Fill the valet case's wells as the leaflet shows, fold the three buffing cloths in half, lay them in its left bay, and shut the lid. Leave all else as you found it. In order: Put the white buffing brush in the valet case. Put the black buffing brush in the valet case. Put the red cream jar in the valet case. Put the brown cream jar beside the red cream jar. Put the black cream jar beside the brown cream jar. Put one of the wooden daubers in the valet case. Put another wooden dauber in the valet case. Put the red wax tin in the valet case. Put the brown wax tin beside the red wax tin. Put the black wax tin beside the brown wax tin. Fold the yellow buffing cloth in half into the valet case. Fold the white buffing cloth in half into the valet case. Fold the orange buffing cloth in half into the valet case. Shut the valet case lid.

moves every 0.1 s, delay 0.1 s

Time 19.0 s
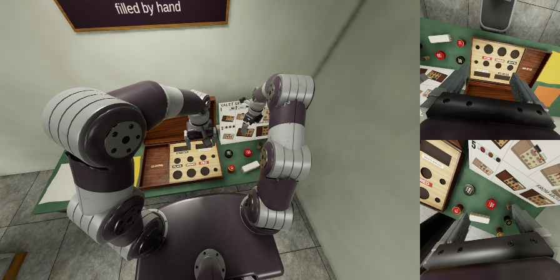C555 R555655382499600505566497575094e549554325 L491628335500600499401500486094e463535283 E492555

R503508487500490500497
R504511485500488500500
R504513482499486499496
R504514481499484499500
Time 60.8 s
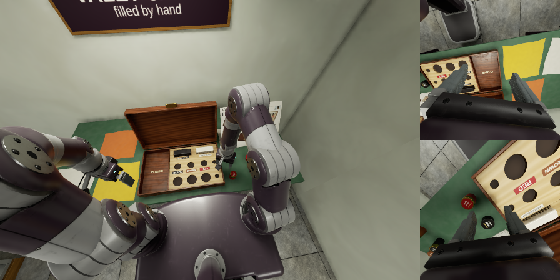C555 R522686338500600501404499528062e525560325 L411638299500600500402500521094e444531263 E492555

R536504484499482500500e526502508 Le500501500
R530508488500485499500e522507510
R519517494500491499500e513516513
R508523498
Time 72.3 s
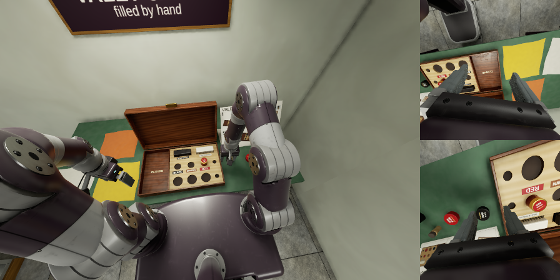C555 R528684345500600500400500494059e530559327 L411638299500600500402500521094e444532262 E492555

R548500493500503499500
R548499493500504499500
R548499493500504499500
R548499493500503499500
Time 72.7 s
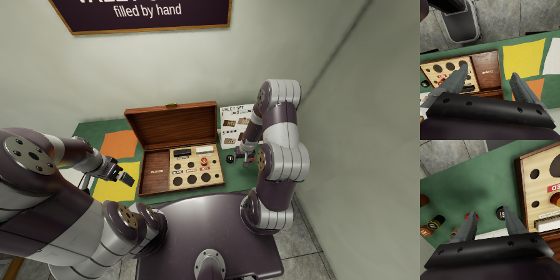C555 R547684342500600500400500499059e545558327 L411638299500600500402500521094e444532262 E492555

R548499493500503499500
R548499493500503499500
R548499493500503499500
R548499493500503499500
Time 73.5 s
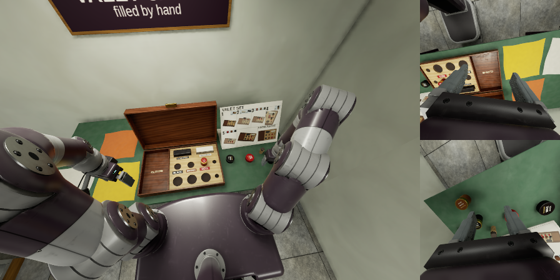C555 R586683337500600500400500508062e573559320 L411638299500600500402500521094e444532262 E492555

R546501493500503499500
R540506494500503499500
R533512495500503499500
R520520497
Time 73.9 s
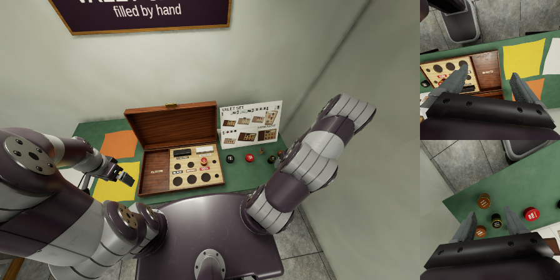C555 R604685335500600500401500512062e584562316 L411638299500600500402500521094e444532263 E492555

R508525499
R502523500
R500516500
R500508499
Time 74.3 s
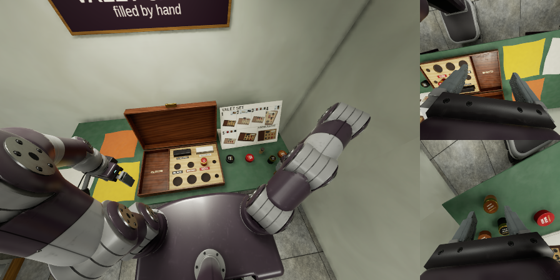C555 R607695334500600500401500513062e590570317 L411638299500600500402500521094e444532262 E492555

R499502499
hold
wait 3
R499499499
R498499499
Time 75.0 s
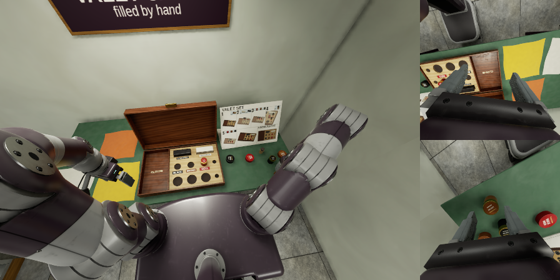C555 R607696334501600500401501513062e591572318 L411638299500600500402500521094e444532262 E492555

hold
hold
hold
R499502500
R499505500
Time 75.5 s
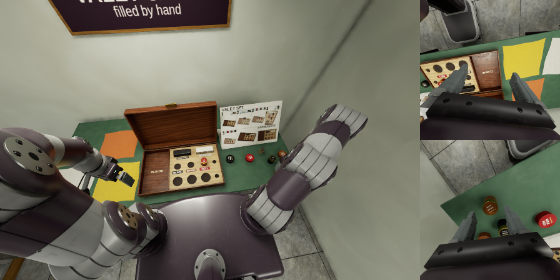C555 R607696334501600500401501513062e591572318 L411638299500600500402500521094e444532262 E492555

R499509500
R499512500
R499515500
R499517499
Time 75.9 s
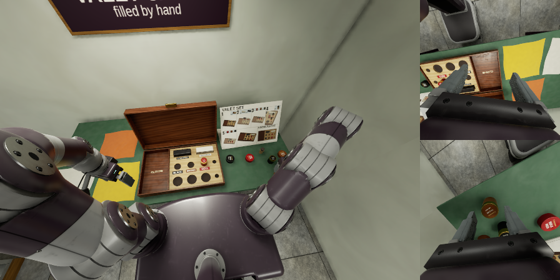C555 R607701334500600500401500513062e592576319 L411638299500600500402500521094e444532262 E492555

R499516499500499501500
R499514500
R499510500
R498507499
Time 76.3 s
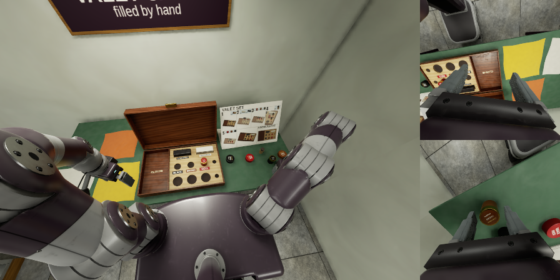C555 R607708334499600500401499512062e594582321 L411638299500600500402500521094e444532262 E492555

hold
hold
R500499500500500500495
hold
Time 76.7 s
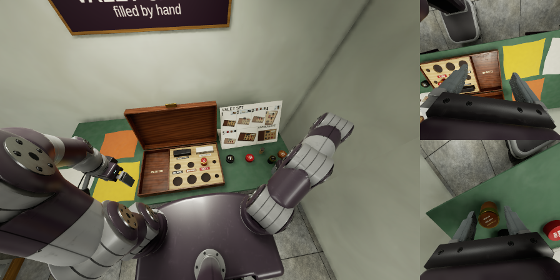C555 R606709334499600500401500512062e594584322 L411638299500600500402500521094e444532262 E492555

R500499499500500500495
R499499499
R499499499500500499495
hold
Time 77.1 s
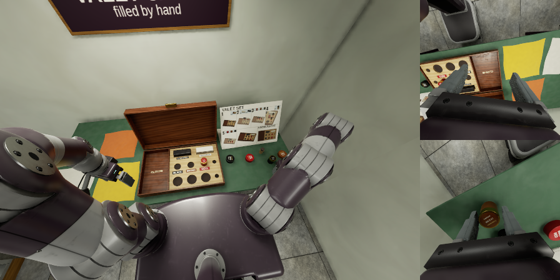C555 R607709334499600500401500512047e594584321 L411638299500600500402500521094e444532262 E492555

R499499499501500500495
hold
R499499499500500500495
hold
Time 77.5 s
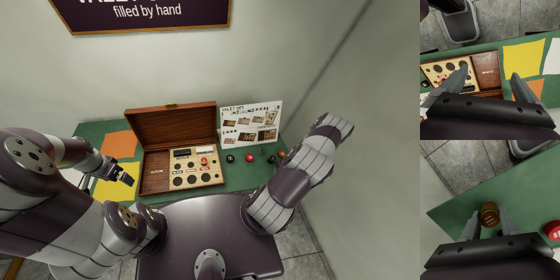C555 R606709334500600500401500512041e594584321 L411638299500600500402500521094e444532262 E492555

R500499500500500500495
hold
hold
hold
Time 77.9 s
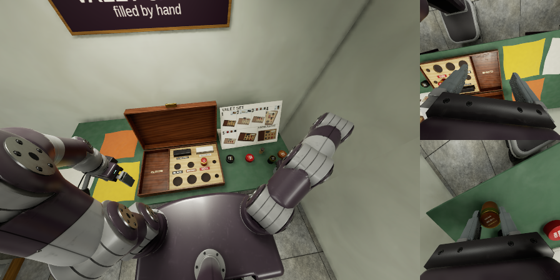C555 R607709334500600500401500512041e594584322 L411638299500600500402500521094e444532262 E492555

R499493499
R499486499
R499477499
R499470499
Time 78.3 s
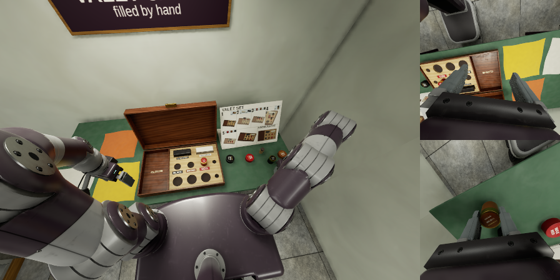C555 R606705334500600500401500512041e593581321 L410638299500600500402500521094e444532262 E492555

R498463499
R497459500
R490463500
R482470501
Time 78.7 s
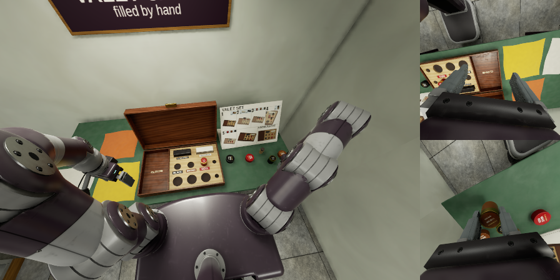C555 R606690335500600501401500512041e589569317 L411638299500600500402500521094e444532262 E492555

R471481502500499500500
R463490504500498501500
R457497504500497501500
R454499504500497501500
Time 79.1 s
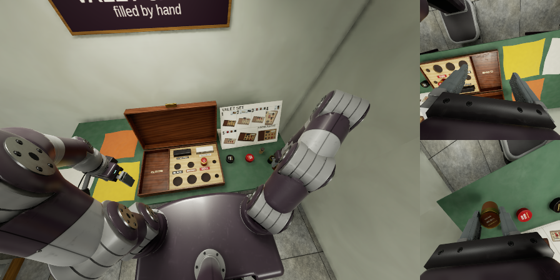C555 R593683336500600500400500510041e580560317 L411638299500600500402500521094e444532262 E492555

R453499504500498500500
R453499504500498500500
R453500504500497501500
R454500505500497501500
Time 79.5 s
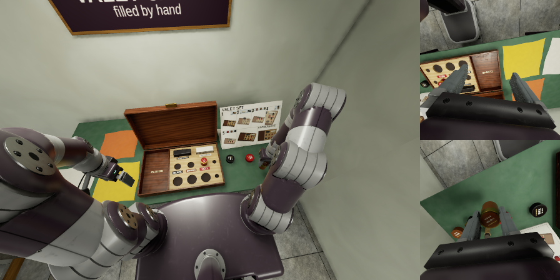C555 R574683337501600500400501506041e568558321 L411638299500600500402500521094e444532262 E492555

R454499504500498501500
R453499504501498501500
R452500504500497501500
R453500504500497501500
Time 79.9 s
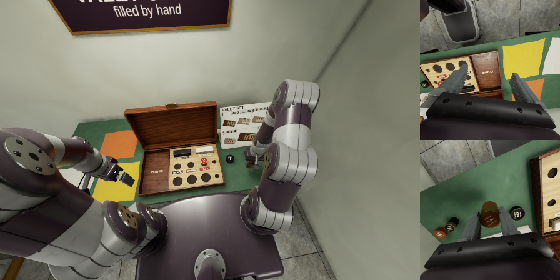C555 R555683339500600500400500503041e554557325 L411638299500600500402500521094e444532262 E492555

R453499505
R453499504500498501500
R453499504500497500500
R453499504500497500500
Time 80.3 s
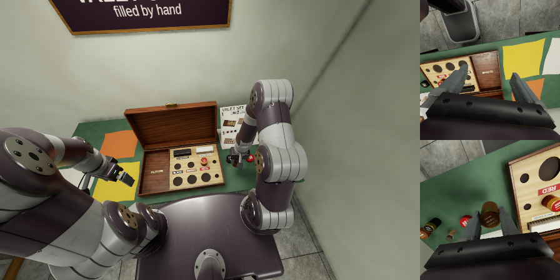C555 R536684341500600500400500499041e539557327 L411638299500600500402500521094e444532262 E492555

R453499504500497501500
R453500504
R454500504501498501500
R454499504500497501500
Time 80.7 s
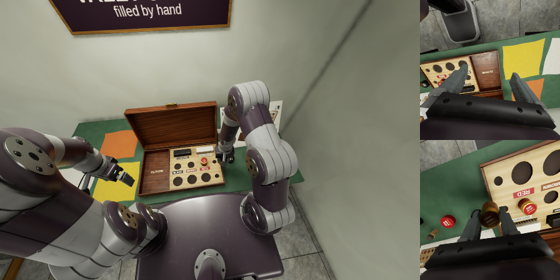C555 R517684343501600500400501496041e525559325 L411638299500600500402500521094e444532262 E492555

R453499505500497501500
R453499504500498501500
R454499504500498501500
R454499504500497501500
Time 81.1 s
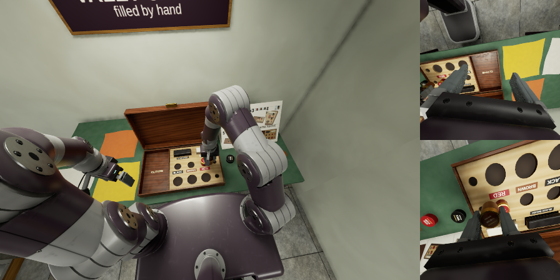C555 R498683345501600500400501492041e513561323 L411638299500600500402500521094e444532262 E492555

R454500504500497501500
R454500504
R457503503500498501500
R463507503500497501500
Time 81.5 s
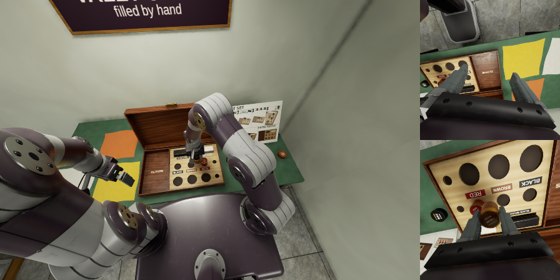C555 R481684347501600500401501489041e502565320 L411638299500600500402500521094e444532262 E492555

R477515502
R489521501
R498521500
R500516500
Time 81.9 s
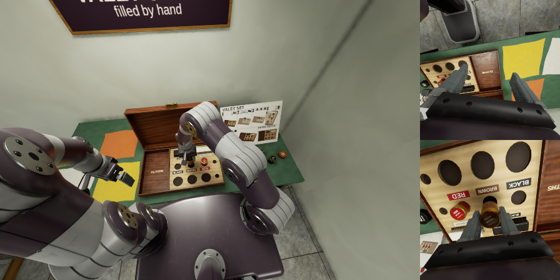C555 R470691348501600499401501486041e496573321 L411638299500600500402500521094e445532262 E492555

R501508500501500501500
R501503499
R501499499
hold
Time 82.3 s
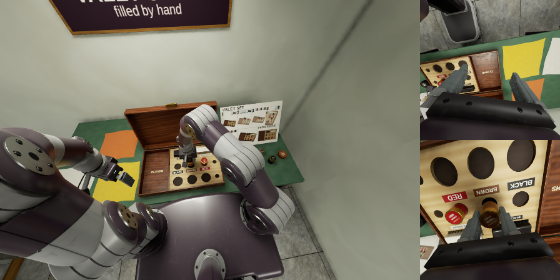C555 R470695348500600500401500486041e495577322 L411638299500600500402500521094e444532262 E492555

hold
hold
R502499499
R503499499
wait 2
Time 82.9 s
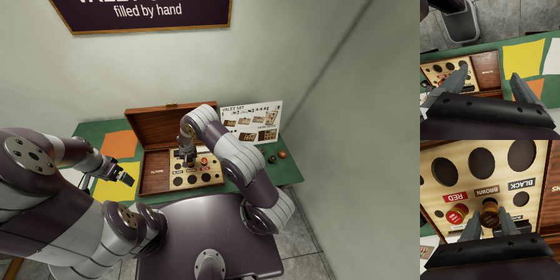C555 R471694348500600500401500486041e495576322 L411638299500600500402500521094e444532262 E492555

hold
R501500499
R502502498
R502504498
R501505499
R501505499
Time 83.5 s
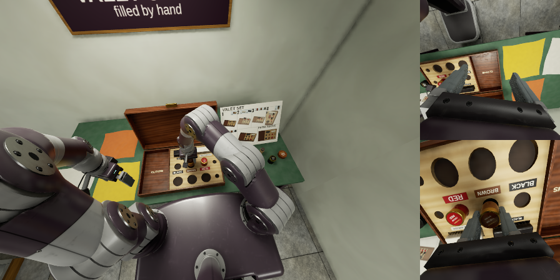C555 R471696348500600500401500486041e495577322 L411638299500600500402500521094e444532262 E492555

R501505499
R501504499
R501504499
R501505499
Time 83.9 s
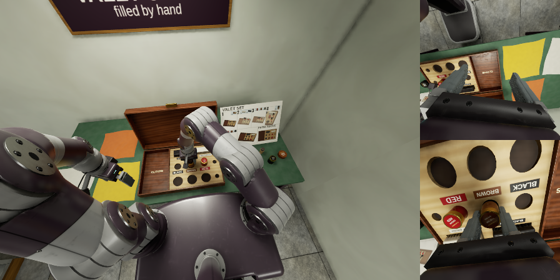C555 R471698348500600500401500486041e494579323 L411638299500600500402500521094e444532262 E492555

R501505499
R501504500
R501504500
R501505499
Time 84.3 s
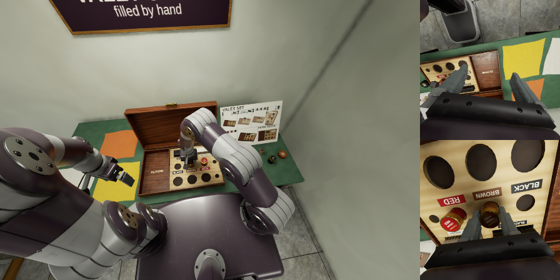C555 R471701348500600500401500486041e493581323 L411638299500600500402500521094e444532262 E492555

R501505499
R501499499
hold
hold
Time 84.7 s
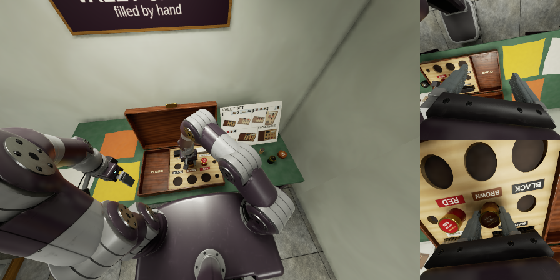C555 R471702348500600500401500486041e493582324 L411638299500600500402500521094e444532263 E492555

hold
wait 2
R501499499500500500515
hold
hold
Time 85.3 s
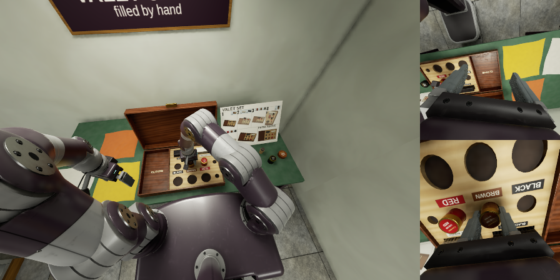C555 R471702348500600500401500486041e493582324 L411638299500600500402500521094e444532262 E492555

hold
hold
R501494499
R501488499
R501479499
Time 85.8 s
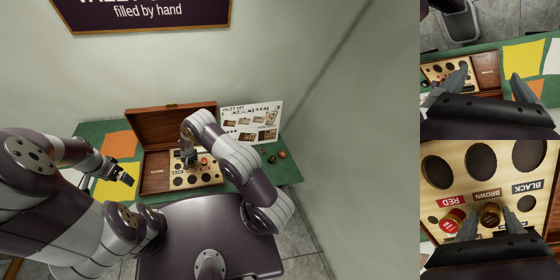C555 R471701347500600500401500486056e493582323 L411638299500600500402500521094e444532262 E492555

R502473499
R507470500
R513470500500501500500
R523477501
